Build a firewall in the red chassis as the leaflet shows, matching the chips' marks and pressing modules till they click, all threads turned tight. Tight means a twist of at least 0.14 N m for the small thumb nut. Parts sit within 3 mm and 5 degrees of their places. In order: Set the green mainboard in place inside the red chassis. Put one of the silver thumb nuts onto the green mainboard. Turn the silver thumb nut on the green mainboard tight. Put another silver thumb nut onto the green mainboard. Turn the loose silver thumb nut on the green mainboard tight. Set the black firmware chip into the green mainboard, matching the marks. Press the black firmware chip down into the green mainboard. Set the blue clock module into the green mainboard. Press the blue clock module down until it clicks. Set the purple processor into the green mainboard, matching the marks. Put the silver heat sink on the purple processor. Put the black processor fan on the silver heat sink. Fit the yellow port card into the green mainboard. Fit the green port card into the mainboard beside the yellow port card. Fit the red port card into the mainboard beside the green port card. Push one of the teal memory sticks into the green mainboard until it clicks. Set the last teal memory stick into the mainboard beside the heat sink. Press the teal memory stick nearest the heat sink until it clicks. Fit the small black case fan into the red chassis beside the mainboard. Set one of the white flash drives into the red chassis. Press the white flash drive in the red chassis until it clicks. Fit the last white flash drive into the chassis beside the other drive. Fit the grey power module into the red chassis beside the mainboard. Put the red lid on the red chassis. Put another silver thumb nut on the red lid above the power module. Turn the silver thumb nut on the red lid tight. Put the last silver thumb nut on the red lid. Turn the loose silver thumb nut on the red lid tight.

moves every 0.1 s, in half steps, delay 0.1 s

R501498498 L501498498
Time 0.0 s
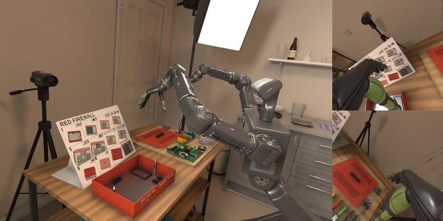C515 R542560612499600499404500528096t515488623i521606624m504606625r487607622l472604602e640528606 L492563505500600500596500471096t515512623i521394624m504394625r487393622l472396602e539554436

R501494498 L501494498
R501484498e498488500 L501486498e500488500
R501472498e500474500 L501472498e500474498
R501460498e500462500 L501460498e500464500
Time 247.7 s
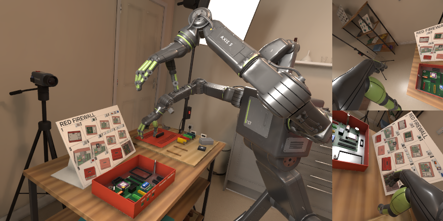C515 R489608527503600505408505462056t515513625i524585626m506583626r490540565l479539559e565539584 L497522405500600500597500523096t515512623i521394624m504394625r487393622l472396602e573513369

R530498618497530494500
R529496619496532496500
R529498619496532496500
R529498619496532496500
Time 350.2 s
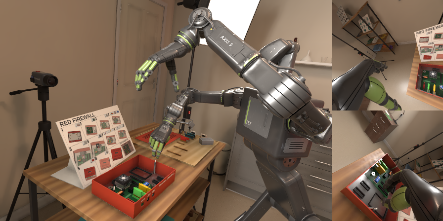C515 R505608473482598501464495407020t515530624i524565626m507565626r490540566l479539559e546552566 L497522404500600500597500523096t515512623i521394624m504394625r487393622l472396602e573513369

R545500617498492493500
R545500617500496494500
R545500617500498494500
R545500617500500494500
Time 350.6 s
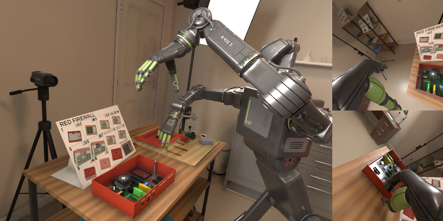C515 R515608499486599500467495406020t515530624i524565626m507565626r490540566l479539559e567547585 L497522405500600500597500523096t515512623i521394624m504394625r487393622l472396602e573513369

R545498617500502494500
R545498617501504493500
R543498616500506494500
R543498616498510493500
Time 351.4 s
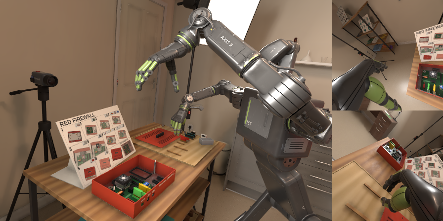C515 R533608550493600498457496410020t515530624i524565626m507565626r490540566l479539559e612538597 L497522405500600500597500523096t515512623i521394624m504394625r487393622l472396602e573513369

R543500613498512496500
R542512611500508494500
R540524604500506494500
R533540585498506496500
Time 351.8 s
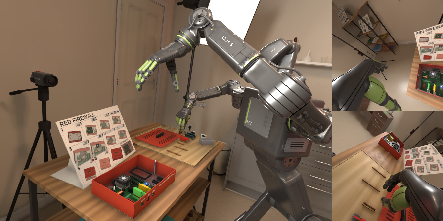C515 R542611574496600497450496413020t515530624i524565626m507565626r490540566l479539559e623537596 L498522404500600500597500523096t515512623i521394624m504394625r487393622l472396602e573513369

R525552564500504497500
R516552539
R509544519
R506526505
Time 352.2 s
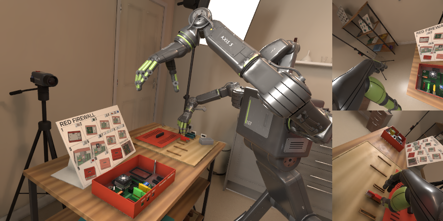C515 R546622584498600496449496414020t515530624i524565626m507565626r490540566l479539559e621540596 L497522405500600500597500523096t515512623i521394624m504394625r487393622l472396602e573513369

hold
hold
R501496499
R501500499
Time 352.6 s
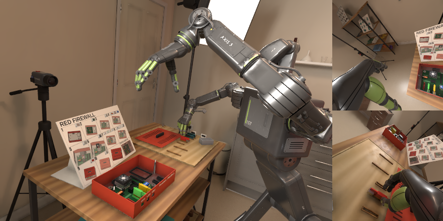C515 R546623584498600497449496414020t515530624i524565626m507565626r490540566l479539559e621540596 L497522404500600500597500523096t515512623i521394624m504394625r487393622l472396602e573513369

R501510499
R500520500
R500524500
R501522499
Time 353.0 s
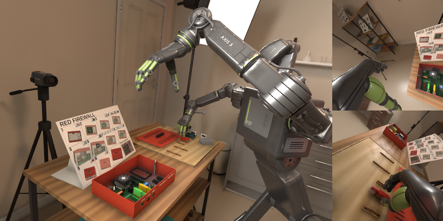C515 R546628584498600497449496414020t515530624i524565626m507565626r490540566l479539559e619542596 L497522405500600500597500523096t515512623i521394624m504394625r487393622l472396602e573513369

hold
R503502500500500500500
hold
hold
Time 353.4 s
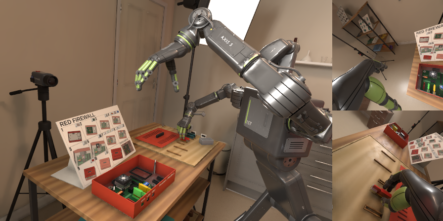C515 R546629584498600497449496414020t515530624i524565626m507565626r490540566l479539559e618542597 L497522404500600500597500523096t515512623i521394624m504394625r487393622l472396602e573513369

R503496497
hold
Rt500506500i500494500m500494500
hold
Ri499494500m500494500
Rt500501499i499498499m500498499
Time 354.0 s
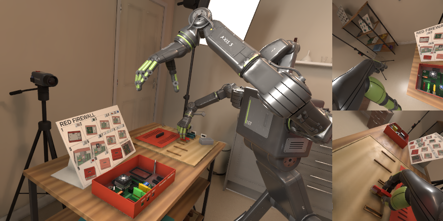C515 R546629584498600497449496414010t515535625i524559626m507559626r490540566l479539559e618542597 L497522404500600500597500523096t515512623i521394624m504394625r487393622l472396602e573513369

Rt501511497i499494498m499494497r500500499l500500499
Rt503522492i498489496m499489495r500500497l500500498
Rt504532485i497484493m499484492l500500497
Rt504533483i497482492m499483491r500500497
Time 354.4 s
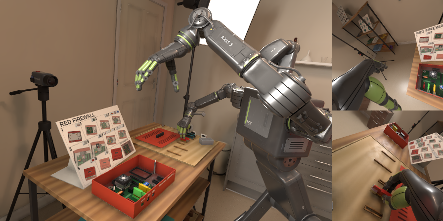C515 R546629584498600497449496414005t515538624i523557625m507557625r490540564l479539557e618542597 L497522405500600500597500523096t515512623i521394624m504394625r487393622l472396602e573513369

R501496499t504530485i497483493m498485492r500500497l501501498
R501494499t503527487i497485494m497486493r500500497l501501498
R501488499t502524489i496488495m498488494r500500497l501501498
R501484499t503521492i498489496m501489495r500500497l500500498
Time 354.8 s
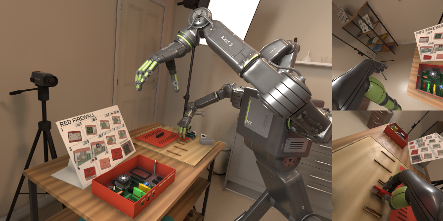C515 R546629584498600497449496414004t515538624i524557625m505557625r491540560l479540555e619542597 L497522405500600500597500523096t515512623i521394624m504394625r487393622l472396602e573513369

R501476499t503518493m500490495l500500498
R503466500t502516494i498490497m499490496r500501497l500500498
R503460500t502515494i498491497m499492496l500501498
R503458497t502514495i498492497
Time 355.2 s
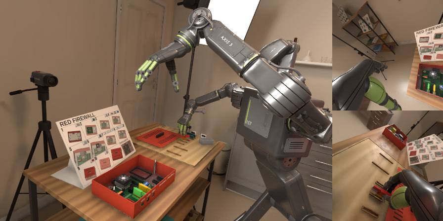C515 R546622584498600497449496414005t515537624i524557625m506557625r491541557l479541552e621540596 L497522405500600500597500523096t515512623i521394624m504394625r487393622l472396602e573513369

R503468497t502513496i499493497m500493497r499501499
R501484499t502514495l500501499
Rt502516494i499492497m500493497r499502499
hold
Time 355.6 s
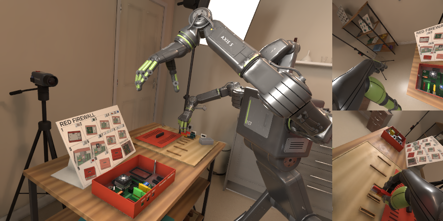C515 R546618584498600497449496414005t515537624i524557625m506557625r490542556l478542551e623539596 L497522404500600500597500523096t515512623i521394624m504394625r487393622l472396602e573513369

Ri498492497
Rt502516494m500492496
hold
R504496496
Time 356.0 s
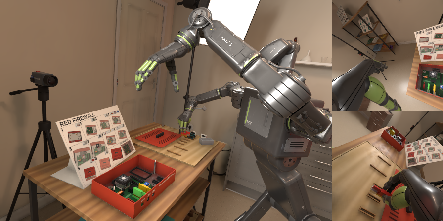C515 R546618584498600497449496414005t515537624i523557625m507557625r490543556l478542551e623539596 L497522405500600500597500523096t515512623i521394624m504394625r487393622l472396602e573513369

R503496494
hold
hold
hold
R501474496
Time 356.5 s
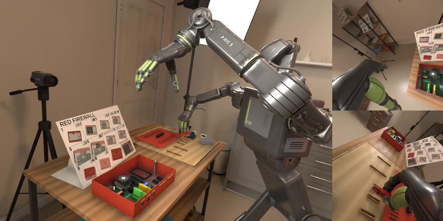C515 R546618584498600497449496414005t515537624i523557625m507557625r490543556l478542551e623539596 L497522404500600500597500523096t515512623i521394624m504394625r487393622l472396602e573513369

R498450487
R490436464500498500500
R479434437
R468448414500494500500
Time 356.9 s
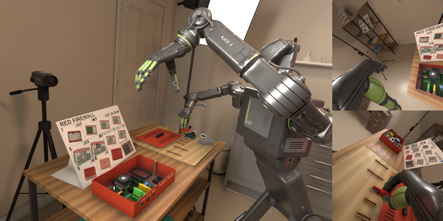C515 R544608578498600497449496414005t515537624i523557625m507557625r490543556l478542551e624536595 L498522405500600500597500523096t515512623i521394624m504394625r487393622l472396602e573513369

R462466397500490500500
R457482387499488499500
R457492384499488499500
R458496386499488501500
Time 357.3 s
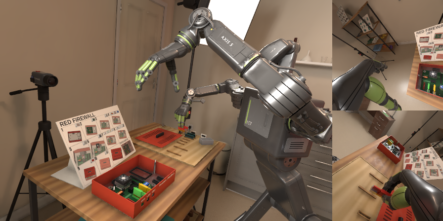C515 R535602556499600497456497410005t515537624i523557625m507557625r490543556l478542551e612536597 L497522404500600500597500523096t515512623i521394624m504394625r487393622l472396602e573513369

R461498386499488501500
R461496386499488501500
R460496384499488501500
R458496386499490501500
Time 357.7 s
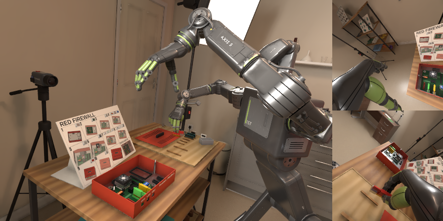C515 R526602531500600496464496407005t515537624i523557625m507557625r490543556l478542551e591541595 L497522405500600500597500523096t515512623i521394624m504394625r487393622l472396602e573513369

R458498386500492500500
R458498386e393526456
R458496386499496501500e397514449
R460496387e403514440
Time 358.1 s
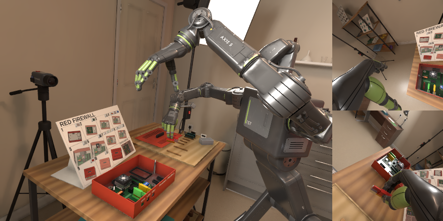C515 R516602506500600496469496405005t515537624i523557625m507557625r490543556l478542551e568546586 L497522405500600500597500523096t515512623i521394624m504394625r487393622l472396602e573513369

R460496387e405516429
R460498387501504501500
R460498387500506503500
R460498387499506501500
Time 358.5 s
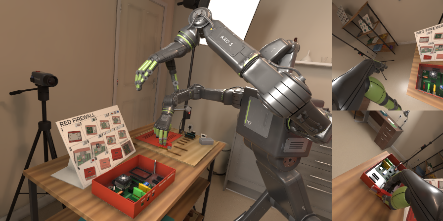C515 R507602482500600497469497405005t515537624i523557625m507557625r490543556l478542551e549549569 L497522404500600500597500523096t515512623i521394624m504394625r487393622l472396602e573513369

R460496387499508501500
R460498387499510501500e439500398
R460498387499512501500
R458498389500514500500
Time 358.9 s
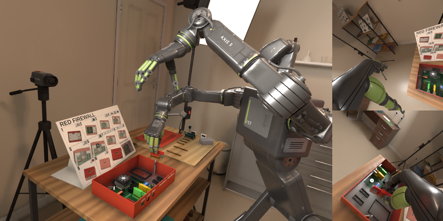C515 R497602457500600496463496407005t515537624i523557625m507557625r490543556l478542551e535550548 L497522404500600500597500523096t515512623i521394624m504394625r487393622l472396602e573513369

R458498389500516500500
R458502389500516503500
R457508390500516503500
R460526398499516501500e496512377
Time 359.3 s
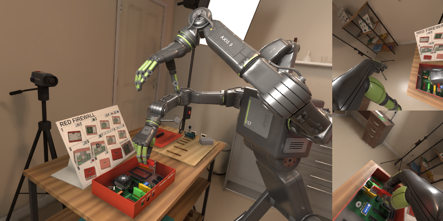C515 R488602432500600496453497412005t515537624i523557625m507557625r490543556l478542551e530551522 L497522404500600500597500523096t515512623i521394624m504394625r487393622l472396602e573513369

R467544412499516501500e508520388
R481564450e512534424
R495576485499504501500
R499570504
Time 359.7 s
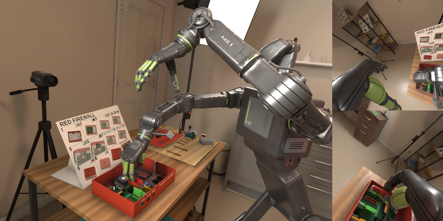C515 R482613416500600496446497416005t515537624i523557625m507557625r490543556l478542551e532557505 L498522404500600500597500523096t515512623i521394624m504394625r487393622l472396602e573513369

R499554507
R502528504
R503508503
hold
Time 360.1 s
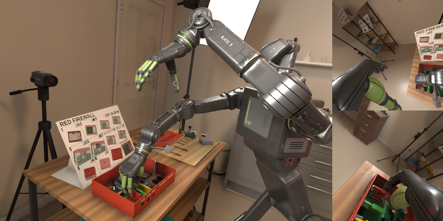C515 R482623416500600495446496416005t515537624i523557625m507557625r490543556l478542551e533561504 L497522404500600500597500523096t515512623i521394624m504394625r487393622l472396602e573513369

hold
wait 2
R502498504
R502498507
hold
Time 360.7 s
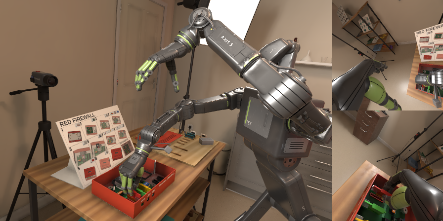C515 R482623416499600496445496416005t515537624i523557625m507557625r490543556l478542551e533561504 L497522404500600500597500523096t515512623i521394624m504394625r487393622l472396602e573513369

Rt503516495i498491497m499491496
hold
hold
R506500500
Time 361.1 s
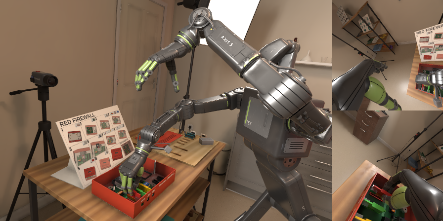C515 R482623417499600495445496416005t515537624i523557625m507556625r490543556l478542551e533561504 L497522404500600500597500523096t515512623i521394624m504394625r487393622l472396602e573513369

R508502500501498499500t502513495i499492497m499493497
R507504501t502511496i499493497m499494497
R504504501t501510497i499494498m499495498
R504506501
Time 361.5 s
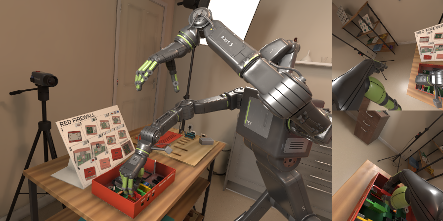C515 R483624417500600496446497416005t515536624i523556625m507556625r490543556l478542551e533562504 L497522404500600500597500523096t515512623i521394624m504394625r487393622l472396602e573513369

R503504503t502513495i499493497m499494497
R503504503
R501504501t502514496
R501504501t502516495i499491497m500492497
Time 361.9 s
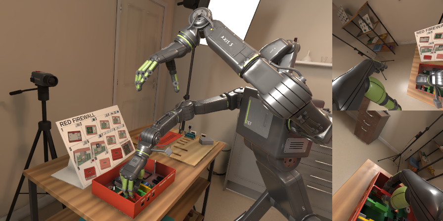C515 R483626417500600496446497416005t515536624i523556625m506556625r490543556l478542551e533563503 L497522404500600500597500523096t515512623i521394624m504394625r487393622l472396602e573513369

R503506503t503521492i498489496m500490495
R504510501
R503512503t502518493i498491496m499491495
R503516503t502516494i498492497m498492496
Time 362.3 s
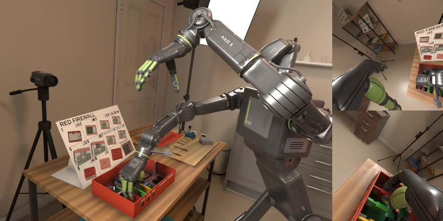C515 R483627416500600496446496416005t515537624i523556625m507556625r490543556l478542551e534564503 L498522404500600500597500523096t515512623i521394624m504394625r487393622l472396602e573513369

R504522504t502515495i499492497
R504522504t502517495
R504522504t503520493i499491497m500491496
R504524504t503522492i498490497
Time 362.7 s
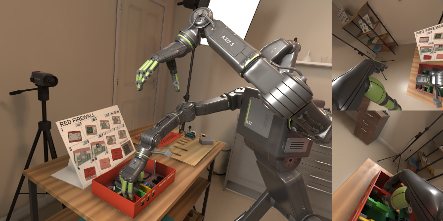C515 R483628416500600495446496416005t515536624i524555625m505556624r490543556l478542551e534565502 L498521404500600500597500523096t515512623i521394624m504394625r487393622l472396602e573513369

R504522504i498491497
R504514504t502521492
R504508504t502520493i498492497m499493497
R504504504t502518493i498493497
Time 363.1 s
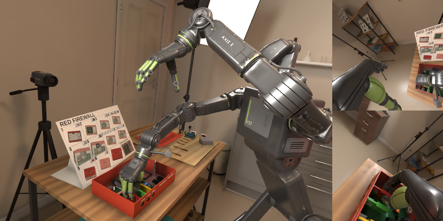C515 R482628416500600495446496416005t515536624i524555625m507555624r490543556l478542551e534564502 L497522404500600500597500523096t515512623i521394624m504394625r487393622l472396602e573513369

R504500504t502517494
Ri498494498m500494498
Rt502516495m500493497
Ri499493498
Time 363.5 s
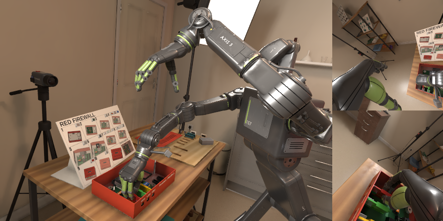C515 R483627416500600496446497416005t515536624i523556625m507556625r490543556l478542551e534564503 L498522404500600500597500523096t515512623i521394624m504394625r487393622l472396602e573513369

hold
R503500503t501514496i499493498m499493497
R504498501t501512496i499495498m499494497
R504494501t501511497m499495498
R503492503t501509497i499496498m500496498
R503490503t501508498i499497499
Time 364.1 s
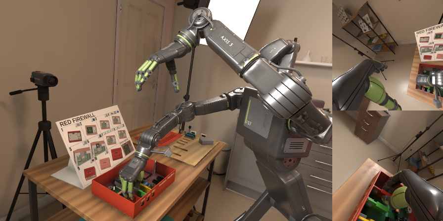C515 R483627416500600496446497416006t515536625i524556625m506556625r490543556l478542551e534564503 L497522404500600500597500523096t515512623i521394624m504394625r487393622l472396602e573513369

Rt501507498r500500501l500499501
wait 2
Rt500504499i500498499m499498499
Rt499500500i500500499m500499500r500500499l500501499
Rt500498500i500502500m500502500
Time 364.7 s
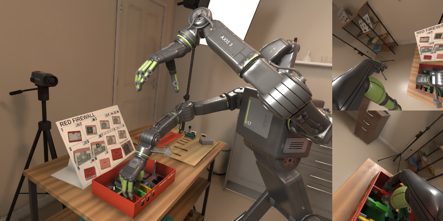C515 R483627416500600496446497416007t515535625i523557625m507557625r490543557l478541552e533564503 L497522404500600500597500523096t515512623i521394624m504394625r487393622l472396602e573513369

Rt500496500i500504500m501504500
Rt501495499i500506500m500506499r500499502l501499502
R503500503t500496500i500504500r500499504l501499503
Rt500499500m499502500l501498506
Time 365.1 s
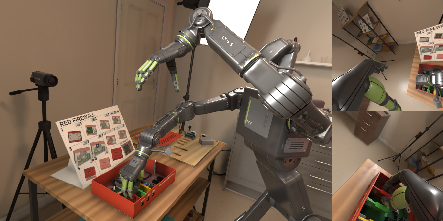C515 R483626417500600496446497416016t515531625i523562625m507562625r490542557l478541552e533563503 L498522404500600500597500523096t515512623i521394624m504394625r487393622l472396602e573513369

Rr500499506l500499503
R503490503l501498503
R503476503r500499505l501499503e496486502
R503460503r500500502e492474503
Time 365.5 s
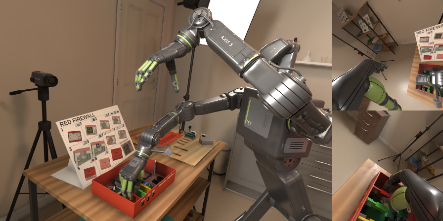C515 R483625416500600496446497416018t515531625i523563625m506563625r490541563l478539556e533562504 L497522404500600500597500523096t515512623i521394624m504394625r487393622l472396602e573513369

R503450503r500500502
R504456501l500500501
Rl500500501
R501494501
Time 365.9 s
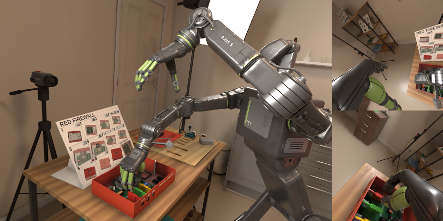C515 R483617416500600496446497416017t515531625i523563625m506563625r490540566l479539559e532557505 L498522404500600500597500523096t515512623i521394624m504394625r487393622l472396602e573513369

hold
hold
hold
R506478514500498500500t500502500
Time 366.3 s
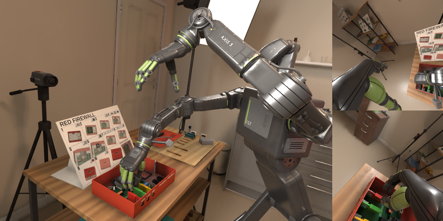C515 R483617416500600496446497416017t515531625i523563625m506563625r490540566l479539559e532558505 L497522404500600500597500523096t515512623i521394624m504394625r487393622l472396602e573513369

R514460529500496500500t501507498i500498499m500498499r500500499
R522458556499490501500t500502500i501500500m500499500r500499500
R533468579500486500500i500499500m500499500
R541478600500484500500t500497501r500500501e502488608
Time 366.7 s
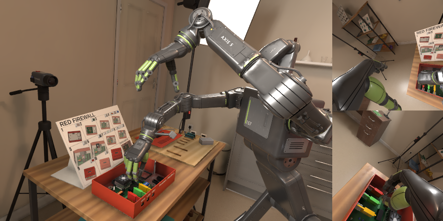C515 R487609427500600496452496413013t515534624i524562625m506562625r490540566l479539559e530554520 L498522404500600500597500523096t515512623i521394624m504394625r487393622l472396602e573513369

R546488610500484500500e510488613
R547496614501484499500t500499500i500499500
R549498613501484499500
R547500611501486499500
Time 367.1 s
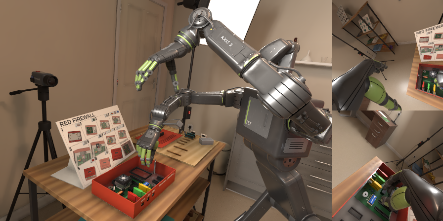C515 R496608451499600496462496408014t515532625i524561625m506562625r490540566l479539559e535552545 L497522404500600500597500523096t515512623i521394624m504394625r487393622l472396602e573513369

R547500611501488499500
R547500611501488499500
R549500610501490499500
R549500610501492499500
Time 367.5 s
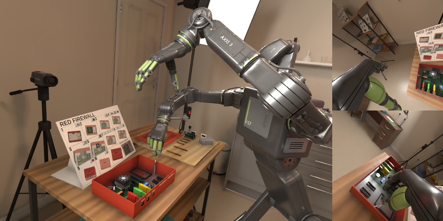C515 R506608475499600497470497405014t515532625i524561625m506562625r490540566l479539559e547552567 L497522404500600500597500523096t515512623i521394624m504394625r487393622l472396602e573513369

R547498611501494499500e576482583
R547498611
R547498611
R547500611
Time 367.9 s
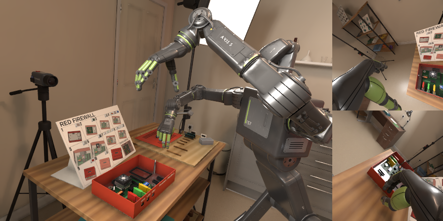C515 R516608499500600497472497404014t515532625i524561625m506562625r490540566l479539559e565548584 L497522405500600500597500523096t515512623i521394624m504394625r487393622l472396602e573513369

R547500611501502499500
R546498610501506499500
R547498608500508500500
R547498608500510500500
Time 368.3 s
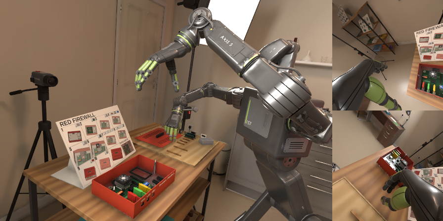C515 R526608524499600497469497405014t515532625i524561625m506562625r490540566l479539559e588542595 L497522405500600500597500523096t515512623i521394624m504394625r487393622l472396602e573513369

R549500610501512499500
R547500608501512499500e594476510
R546498610501512499500e589484503
R544498609501514499500
